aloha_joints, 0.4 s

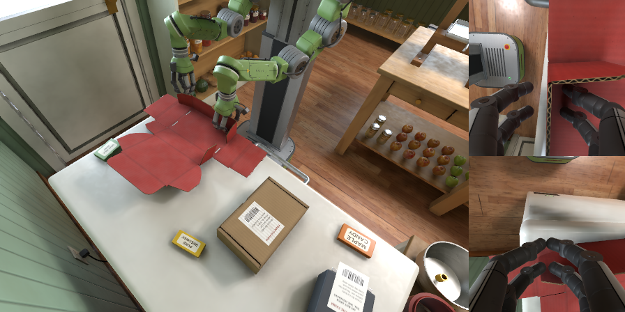R joints 2 -31 69 75 57 -130 -43, 463 -170 937, 18 16 -97, -3 99 16, 0, tips 18 -8 147, 18 7 147, -18 10 147, -18 -9 147. L joints -18 -8 55 63 59 -145 -103, 474 66 908, -3 -1 -100, 100 1 -3, 37, tips 18 27 147, 18 -26 147, -18 -26 147, -18 27 147. Torso joints 758. Base. Camera 1011 468 1623, -49 -32 -81, -61 79 5
[-0.311, -0.136, 0.954, 1.101, 1.032, -2.539, -1.802, 0.29, 0.018, 0.027, 0.147, 0.018, -0.026, 0.147, -0.018, -0.026, 0.147, -0.018, 0.027, 0.147, 0.037, -0.545, 1.212, 1.316, 0.992, -2.265, -0.754, 0.00, 0.018, -0.008, 0.147, 0.018, 0.007, 0.147, -0.018, 0.010, 0.147, -0.018, -0.009, 0.147, 0.758, 0.000, 0.000, 0.000]

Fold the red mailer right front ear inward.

[-0.309, -0.117, 0.930, 1.072, 1.030, -2.535, -1.807, 0.32, 0.018, 0.031, 0.148, 0.018, -0.026, 0.146, -0.018, -0.026, 0.147, -0.018, 0.036, 0.149, 0.076, -0.224, 1.208, 0.916, 1.221, -2.331, -0.697, 0.00, 0.018, -0.002, 0.145, 0.018, -0.001, 0.144, -0.018, 0.002, 0.145, -0.018, -0.001, 0.144, 0.758, 0.000, 0.000, 0.000]
